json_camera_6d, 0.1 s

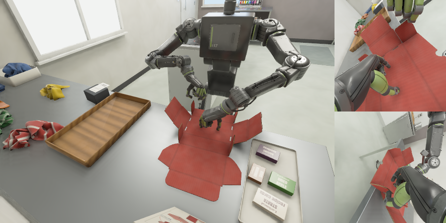R 153 -64 928, -18 96 22, 89 26 -39, 18, tips 17 24 106, 17 70 108, 6 44 75, -10 41 66, -21 39 59. L 210 78 831, 5 80 60, 96 13 -26, 45, tips 15 -5 125, 15 -86 125, 6 -44 73, -10 -41 64, -21 -39 58. Base. Camera 1450, -6 -80 -60
{"right": {"position": [0.153, -0.064, 0.928], "rotation": [0.427, -0.126, 0.895, 0.886, 0.258, -0.386], "gripper": 0.018, "thumb": [0.017, 0.024, 0.106], "index": [0.017, 0.070, 0.108], "middle": [0.006, 0.044, 0.075], "ring": [-0.010, 0.041, 0.066], "little": [-0.021, 0.039, 0.059]}, "left": {"position": [0.210, 0.078, 0.831], "rotation": [0.290, -0.585, 0.757, 0.956, 0.135, -0.262], "gripper": 0.045, "thumb": [0.015, -0.005, 0.125], "index": [0.015, -0.086, 0.125], "middle": [0.006, -0.044, 0.073], "ring": [-0.010, -0.041, 0.064], "little": [-0.021, -0.039, 0.058]}, "base": [0.000, 0.000, 0.000]}

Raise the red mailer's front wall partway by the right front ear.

{"right": {"position": [0.152, -0.058, 0.929], "rotation": [0.427, -0.127, 0.895, 0.886, 0.258, -0.386], "gripper": 0.018, "thumb": [0.017, 0.024, 0.106], "index": [0.017, 0.070, 0.107], "middle": [0.006, 0.044, 0.075], "ring": [-0.010, 0.041, 0.066], "little": [-0.021, 0.039, 0.059]}, "left": {"position": [0.215, 0.088, 0.841], "rotation": [0.292, -0.590, 0.753, 0.955, 0.136, -0.264], "gripper": 0.047, "thumb": [0.015, -0.005, 0.124], "index": [0.015, -0.090, 0.125], "middle": [0.006, -0.044, 0.073], "ring": [-0.010, -0.041, 0.064], "little": [-0.021, -0.039, 0.058]}, "base": [0.000, 0.000, 0.000]}
